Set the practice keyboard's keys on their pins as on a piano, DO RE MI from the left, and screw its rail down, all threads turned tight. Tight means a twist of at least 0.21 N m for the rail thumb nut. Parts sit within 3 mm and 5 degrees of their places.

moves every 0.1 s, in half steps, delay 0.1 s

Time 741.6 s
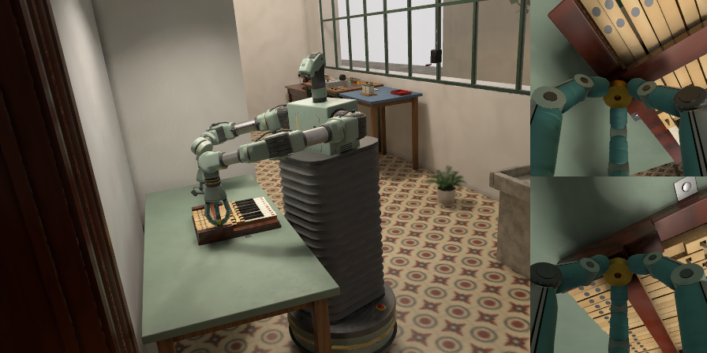C518 R421674714500600500566500425020t500482645i516509645m485510645e431616784 L437674650500600500492500600020t500518646i516491645m484491645e504600631

R501496498500654500500 L504496498500652500500
R501496498500654500500 L503496500500654500500t500481490i476515484
R501496498500646500500 L503496500500646500500
R503494500500606500500 L503496500500606500500
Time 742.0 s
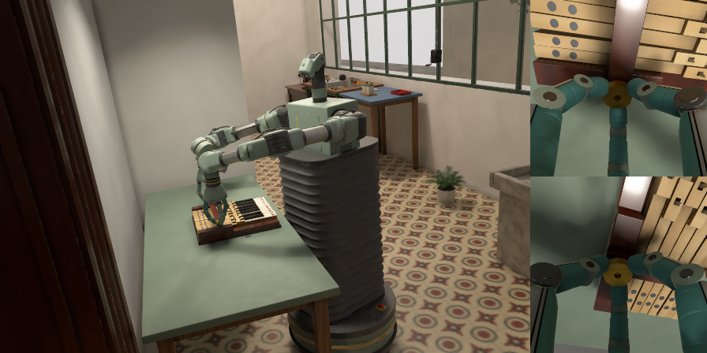C518 R421674714500600500487500401020t500482645i516509645m484510645e432622783 L437674650500600500570500571020t500518645i516491645m484491645e504598631

R503496500500560500500 L503496500500560500500
Rt500519490i476488484m523484484 Lt500486494i482511490m518507491
Rt500514493i481491489m517487489 Lt500487494i483511490m517507491
hold
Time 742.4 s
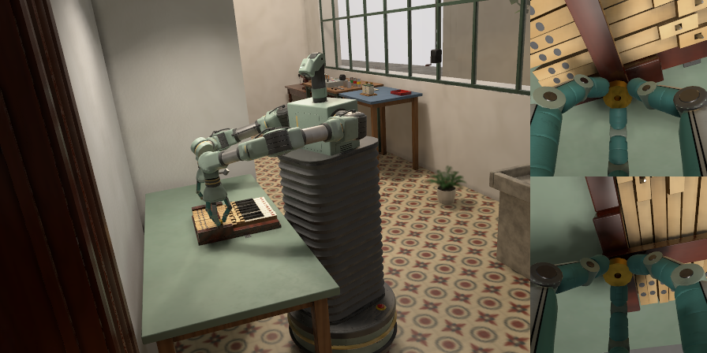C518 R421674714500600500452500412020t500482645i515509645m484509645e433625783 L437674650500600500591500542021t500518646i516491645m484490645e504597632

hold
Rt500507497i490495495m510494495 Lt500493497i491505496m509503496
Rt500501500i500499500m501500500 Lt500499500i499500500m501500500
Rt500499500i501501500m499501500 Lt500501500i501499500m499499500
Rt500498500i502501500m498501500 Lt500503500i502499500m498499500
Rt500497500i502502500m497501500 Lt500504499i503498499m497498499
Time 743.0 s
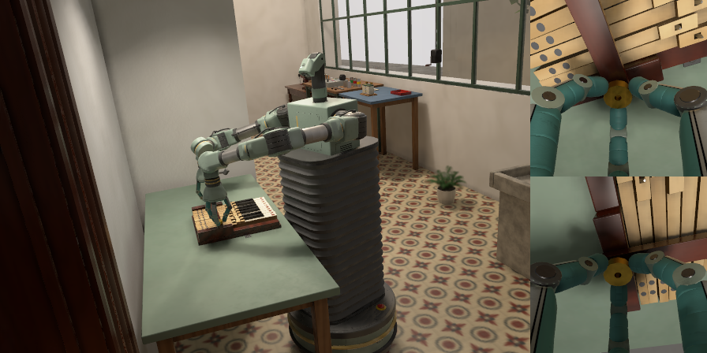C518 R421674714500600500452500412025t500480646i518510646m482511646e433625783 L437673650500600500591500542025t500521647i518490646m482489646e504597632

Rt500494500i505503500m495503500 Lt500507500i506497500m495497500
R503496500i506503500m495503500 Lm495497500
Rt500496500 Li504497501m496498501
Rt500498501m498501501
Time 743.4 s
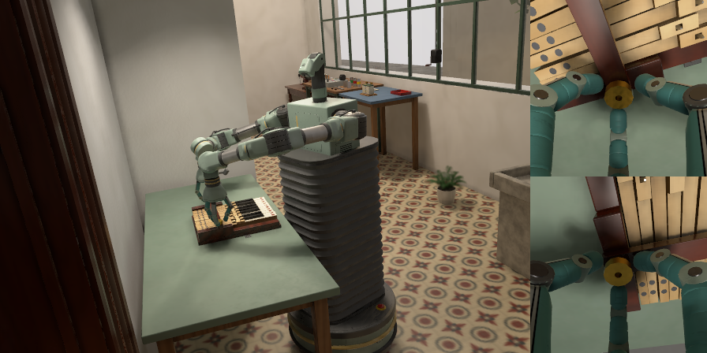C518 R421674714500600500452500412035t500474646i522513646m478513646e433625783 L437674650500600500591500542037t500527646i523488646m478487646e504597632

Rt500498501i501501501 Lt500501500
R503496500502474501500 L506498500500474500500
R503496500502428501500 L506498500500428500500
R503496500500384500500 L504498501500384500500
R503498500500358500500 L503498500500358500500e497518503
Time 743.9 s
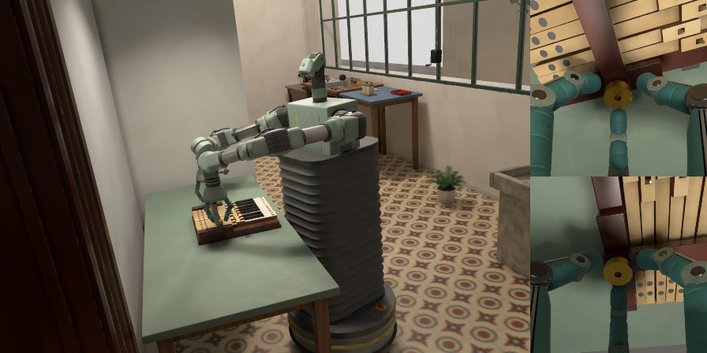C518 R421674714500600500464500407039t500472647i524514647m476514647e433624783 L437674650500600500585500553039t500528646i524486646m476486646e504597632

R503498500500350500500 L503496500500348500500
R503498500500348500500 L504496498500344500500
R503496500500348500500 L504496498499344502500
R503496500500346500500 L506498500499344502500
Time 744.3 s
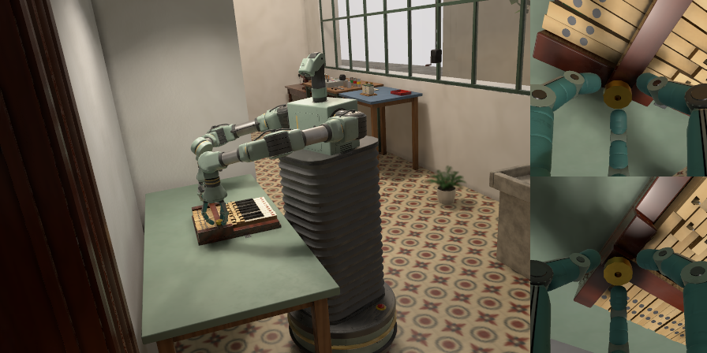C518 R421674714500600500542500409039t500472647i524514647m476514647e432618784 L437674650500600500520500598039t500528646i524486646m476486646e504599632

R503496500500346500500e497478497 L504498501500346500500e497522503
R503496500500346500500 L504498501500346500500
R503496500500346500500 L503498500500346500500
R503498500500346500500 L503498500500344500500
